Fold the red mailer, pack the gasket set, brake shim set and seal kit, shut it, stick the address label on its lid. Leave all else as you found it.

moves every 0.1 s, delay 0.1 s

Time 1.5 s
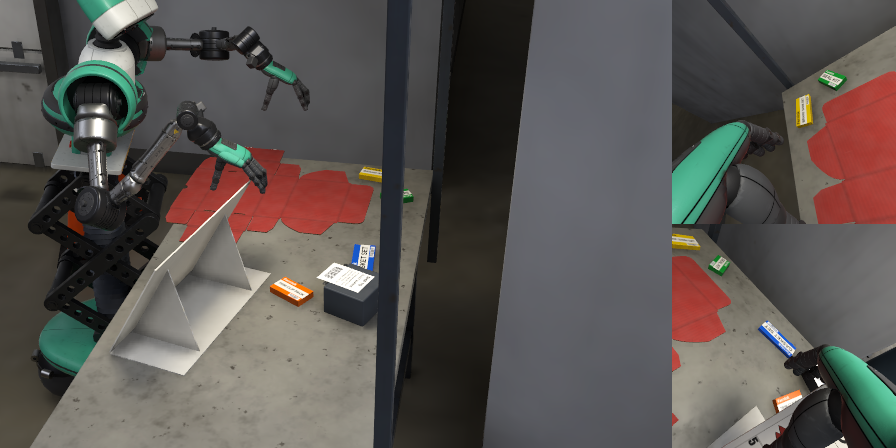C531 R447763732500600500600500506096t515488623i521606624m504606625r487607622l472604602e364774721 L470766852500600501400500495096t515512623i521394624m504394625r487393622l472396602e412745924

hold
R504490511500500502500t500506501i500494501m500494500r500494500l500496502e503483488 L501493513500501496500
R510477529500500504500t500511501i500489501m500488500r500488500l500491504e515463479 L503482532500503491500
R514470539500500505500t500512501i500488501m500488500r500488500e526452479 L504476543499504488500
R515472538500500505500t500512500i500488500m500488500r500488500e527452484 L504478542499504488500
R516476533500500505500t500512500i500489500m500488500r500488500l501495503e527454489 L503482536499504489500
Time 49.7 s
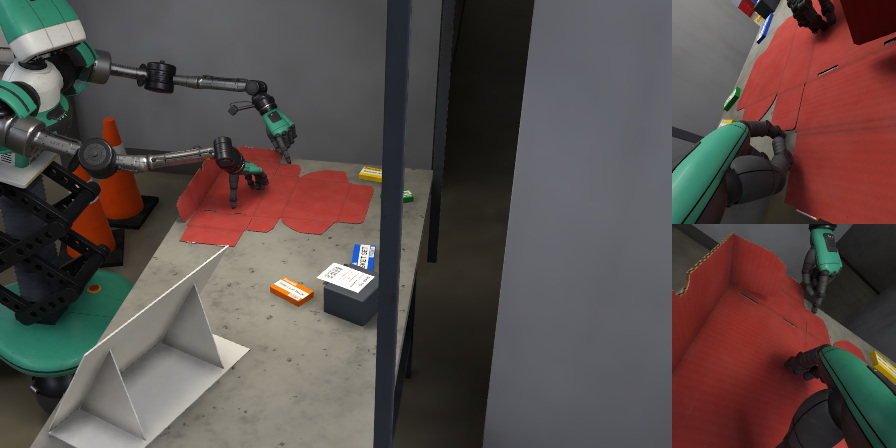C531 R441818815503600501542497591096t515487622i521606624m504607625r487607622l472604602e351772783 L466821887526597502454511588000t533422594i528391622m505460564r490462559l478462554e367776933

L502509494494501503500i502498499
L502511496489501504500i504496499
L502513497486501504500
L502513497485501504500i505495498
Rm499502502 L502513496485501504500i506495498
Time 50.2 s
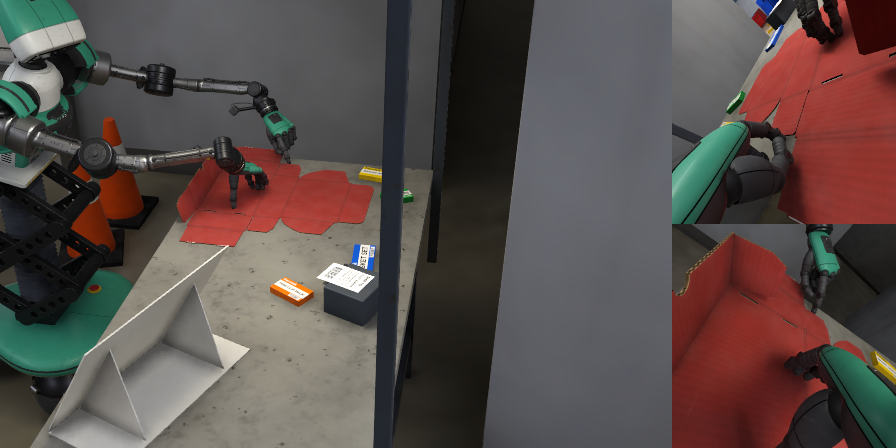C531 R441818815503600501542497591096t515487622i521606624m504606625r487607622l472604602e351772783 L466822885523597489453521586000t533422594i526395623m505460564r490462559l478462554e366779932

L502512496485501504500i506494498
L502508495487502503500i507493497
L502500494493502502500i507492497
L501491492499502501500i508491496
Rt503505501 L501483490505502500500i509489496
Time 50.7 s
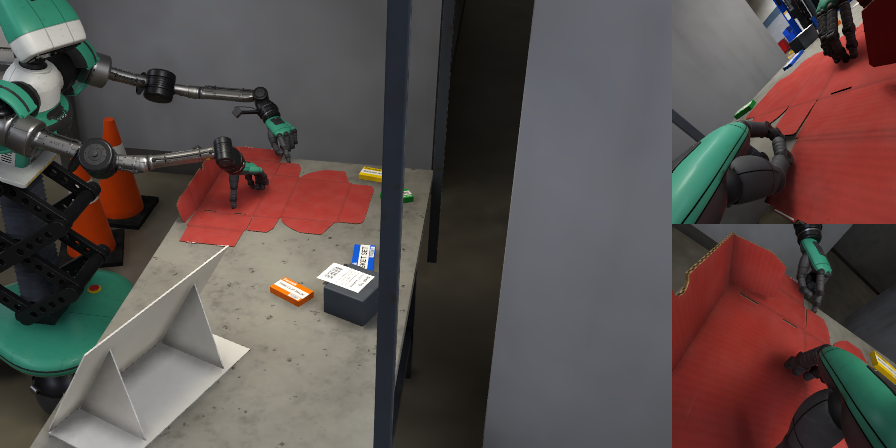C531 R441818815503600502542497591096t516487622i521606624m504606625r487607622l472604602e351772783 L466825884519593467452538579000t533422594i526396623m505460564r490462559l478462554e366781929

L500479487509502499500i509489495e501489510
Rm499503502 L499476481511502499500i510488495
L497476476512502499500
Rm499503501 L498477474513501498500i505493497
L498478474513501498500i502496498
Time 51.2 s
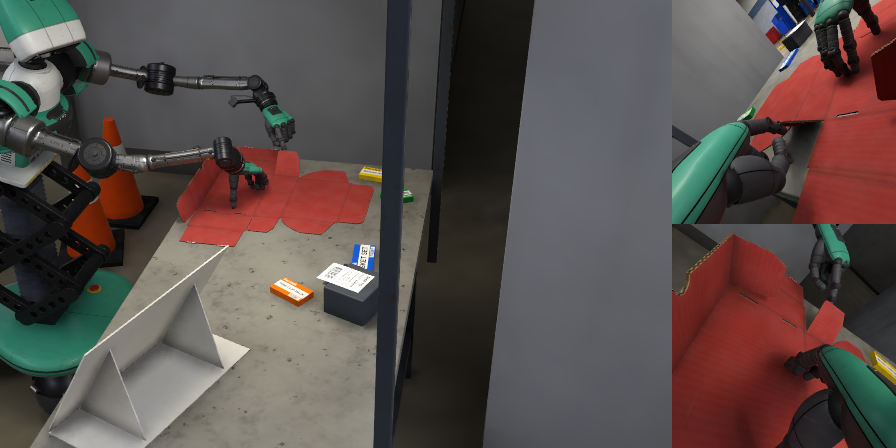C531 R441818815503600502542497591096t516487622i521606624m504607626r487607622l472604602e351772783 L464813879521596480453528584000t533422594i535386619m505460564r490462559l478462554e367777933

Rm498502501 L497484469511501499500i500496498
L497492466508500499500i499497499
L497504465i498498499
L497514468i498500500
L498523472i499503501
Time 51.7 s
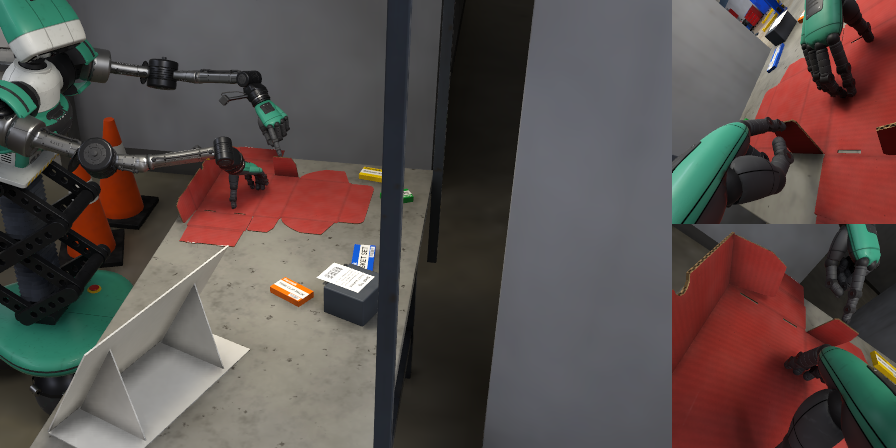C531 R441818815503600501542497591096t516488622i521606624m504607625r487607622l472604602e351772783 L461805864524597496454516587000t533422594i535381617m505460564r490462559l478462554e370772929

L499526477i498502501
L500528483i498503502
L501527488i497505502e500505493
Rm498501501 L502525492i496506503e501505494
L503519494i497507503e500504495
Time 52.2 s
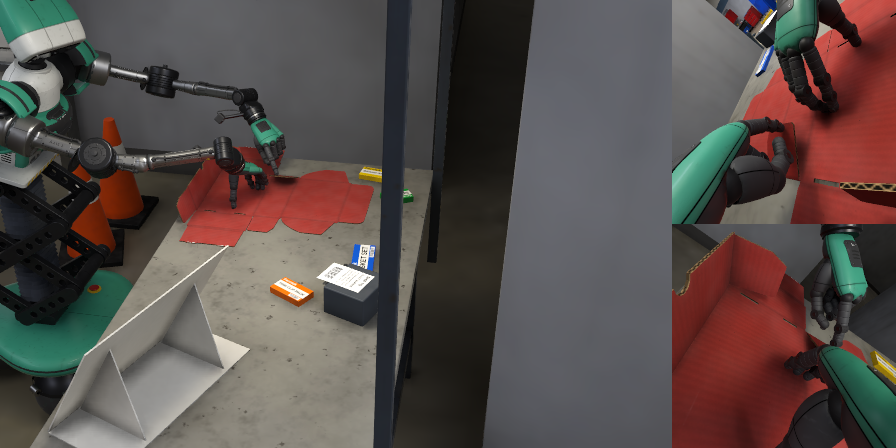C531 R441818815503600501542497591096t516488622i521606624m504607625r487607622l472604602e351772783 L459816853524597495454516588000t533422594i532383618m505460564r490462559l478462554e370776924

L503510498i497507503e500502498
L504496502i498508503e501497502
R499525500 L506482511i499507502e502492508
L508472520
L511469533i501500500
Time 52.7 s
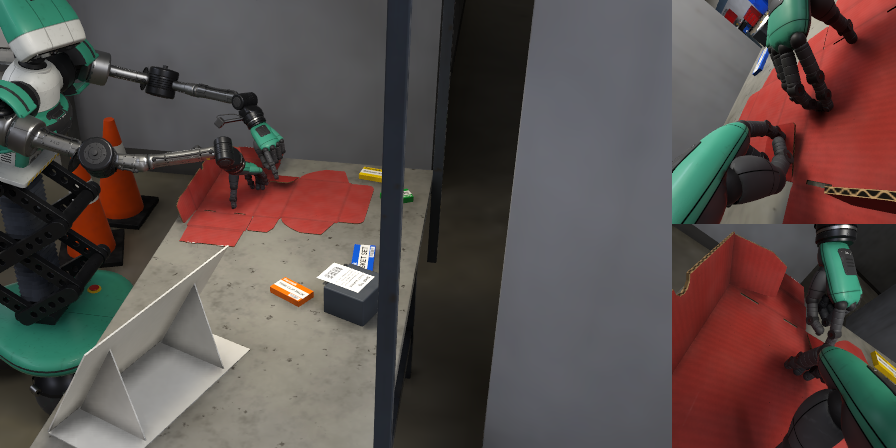C531 R441818815503600501542498591096t515487622i521606624m504607625r487607622l472604602e351772783 L459816853524597495454516588000t533422594i527394622m505460564r490462559l478462554e370776924

L510475542i501496499
Rm499501502 L501490549499499505500i501495499
L491505551497498508500
L485514553495497510500
L484515553494497510500
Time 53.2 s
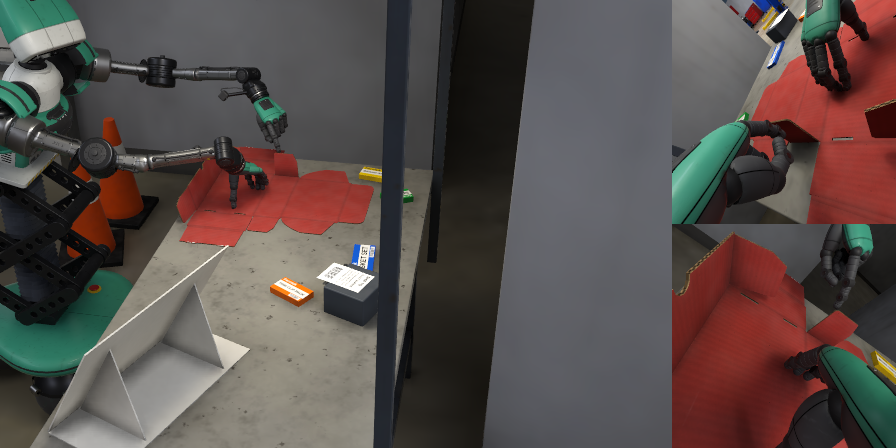C531 R441818815503600501542498591096t516487622i521606624m504607625r487607622l472604602e351772783 L459805874520598494452515586000t533422594i529390622m505460564r490462559l478462554e367773936

L483515553495497510500e479501533
L483515553495497510500e479499530
L483515553495496510500e479499527
L484516552494496510500e481500523
L486520546493497510500
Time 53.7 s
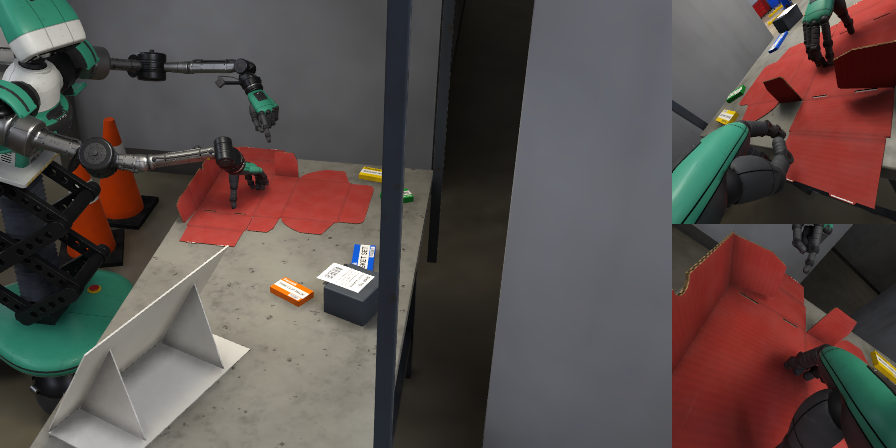C531 R441818815503600501542498591096t516487622i521606624m504607625r487607622l472604602e351772783 L448811901505599485445515582000t533422594i529390622m505460564r490462559l478462554e356774952

L490525537492498509500
Rm498501503 L495531519490499507500
L500534505489500505500
L502536497488501504500
L503534496490500503500
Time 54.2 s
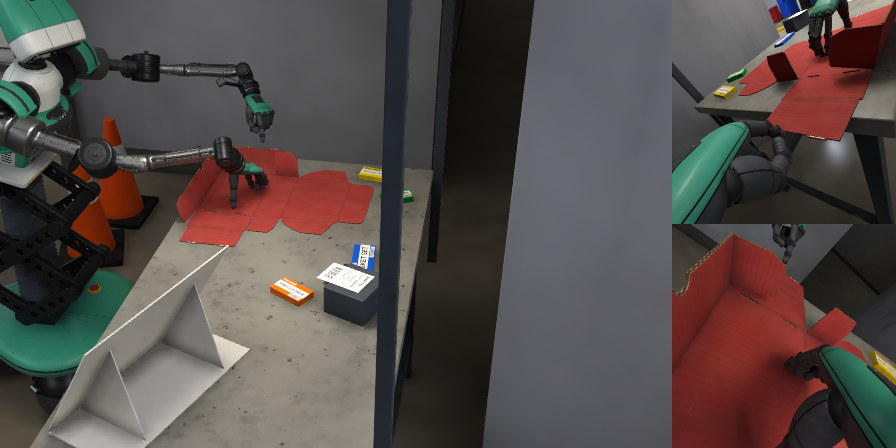C531 R441818815503600502542497591096t516487622i521606624m504606626r487607622l472604602e351772783 L442822915494595470440521577000t533422594i529390622m505460564r490462559l478462554e351778956

L503524497493500502500
Rm498502501
L504504500500500500500
hold
L503504500
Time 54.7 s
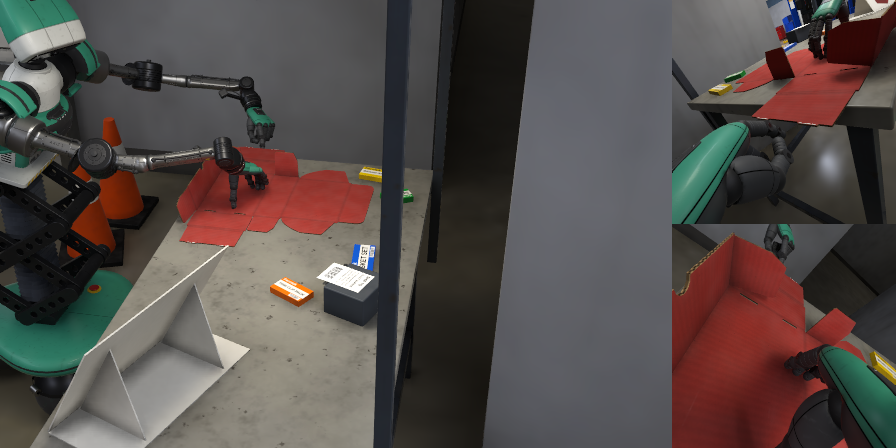C531 R441818815504600502542497591096t516487622i521606624m504606626r487607622l472604602e351772783 L441830914492591460440527575000t533422594i529390622m505460564r490462559l478462554e352782951

Rm498502501
hold
hold
Rm498502501
hold
hold
Rm498502501
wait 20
L501505491499499501500
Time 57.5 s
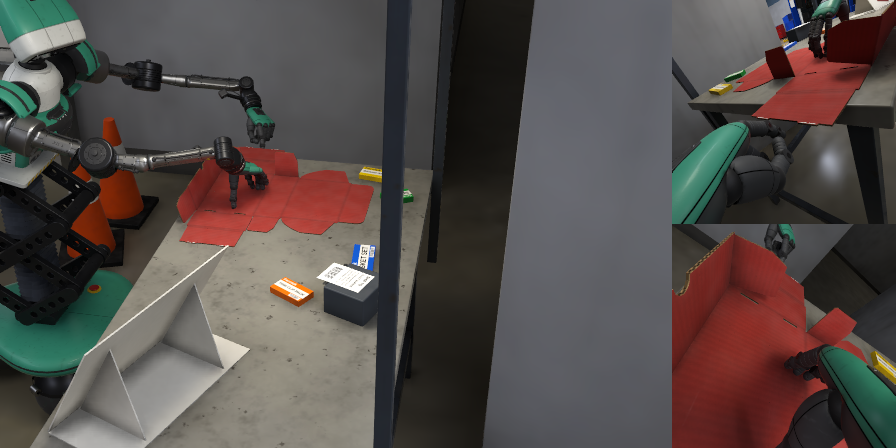C531 R441818815503600501542497591096t516487622i521606624m504607625r487607622l472604602e351772783 L441830914492592461440527575000t533422594i529390622m505460564r490462559l478462554e352782952

L499505484498499501500
L499501484
L501494490
Rm498501502 L502490493i501499499
L502488494i502498499
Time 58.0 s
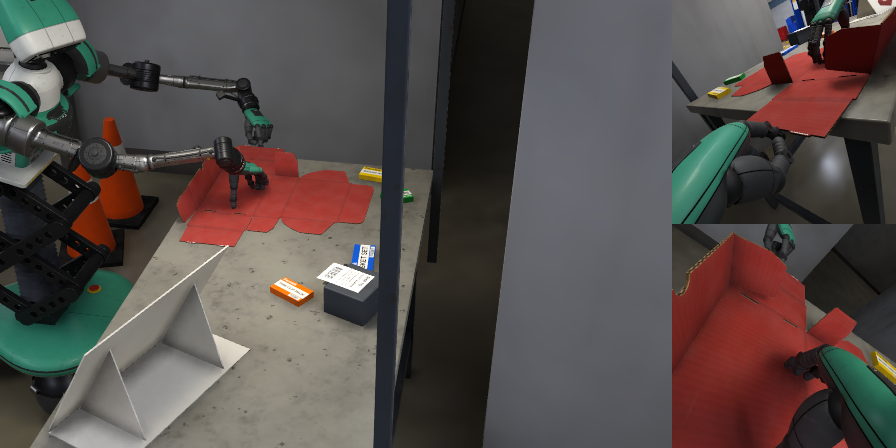C531 R441818815503600501542497591096t516487622i521606624m504606625r487607622l472604602e351772783 L440828909492591459439528574000t533422594i526393623m505460564r490462559l478462554e350783953

Rm498502502 L502486493504501500500i503497499e499489508
L501483491507501500500i504495498
L501481490
L501479489i505495498
L501476487500501501500i505494497
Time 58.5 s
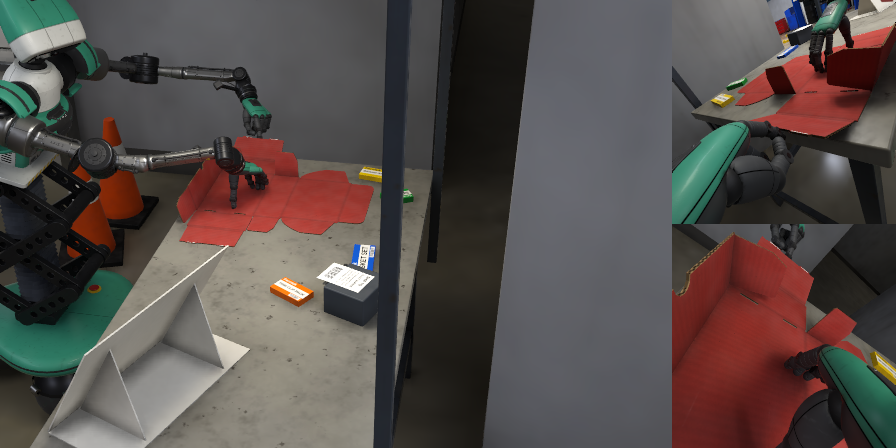C531 R441818815503600502542497591096t515487622i521606624m504606625r487607622l472604602e351772783 L440818907493593464438525575000t533422594i527393622m505460564r490462559l478462554e349779957

L500470483i505495497
L499467477503501500500
L498464472505501500500
L497466466505501500500i501498499
Rm499503502 L496469462505501500500i501497499
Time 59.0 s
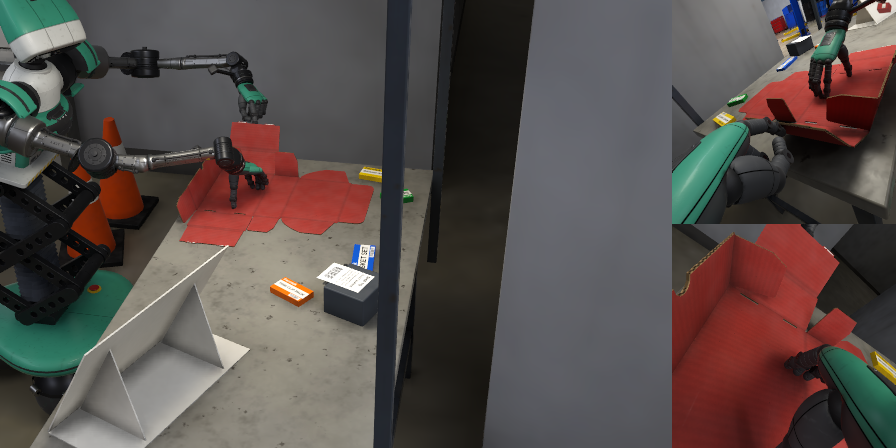C531 R441818815503600502542497591096t515487622i521606624m504606625r487607622l472604602e351772783 L438801897494594467439523576000t533422594i531388620m505460564r490462559l478462554e350774958

L495474457506501500500i500497499
L495479455507500499500i499501501e515490488
L495487453i499499500e515493486
L495494453i500499500e514497485
Rm498502501 L495502455i500500501
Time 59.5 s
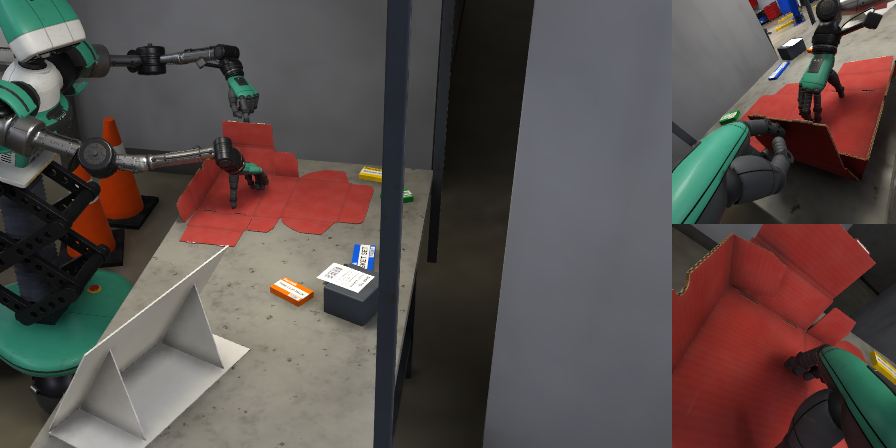C531 R441818815503600502542497591096t516487622i521606624m504607626r487607622l472604602e351772783 L433789875495597475439517578000t533422594i530388620m505460564r490462559l478462554e357769953

L498504465i500502501
L504501496501500500500
L509495528503500500500i500499500
Rm498502501 L512486542505500500500i501500500
L510479535508501500500
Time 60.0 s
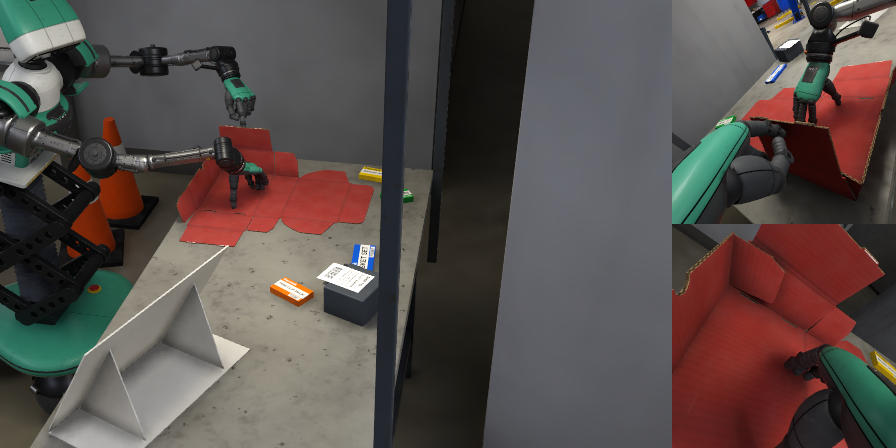C531 R441818815503600502542497591096t516487622i521606624m504607625r487607622l472604602e351772783 L432787872496597478439515578000t533422594i529389621m505460564r490462559l478462554e359769950

L508473520510501499500i500501500
L506473509511500498500i500499499
L505483502508500499500i499500500
hold
hold
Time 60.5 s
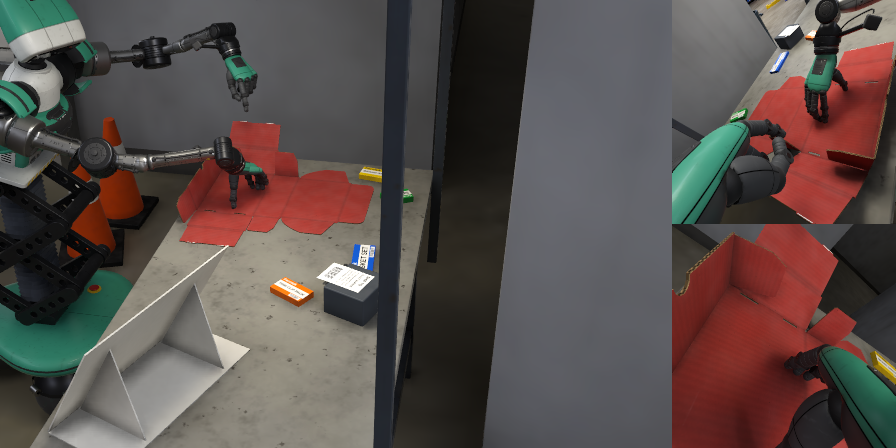C531 R441818815503600501542497591096t516487622i521606624m504607625r487607622l472604602e351772783 L434775880499600492440506580000t533422594i529389621m505460564r490462559l478462554e361762950

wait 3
L506505500
Rm498502501 L508506500
L508506500
hold
L505504500
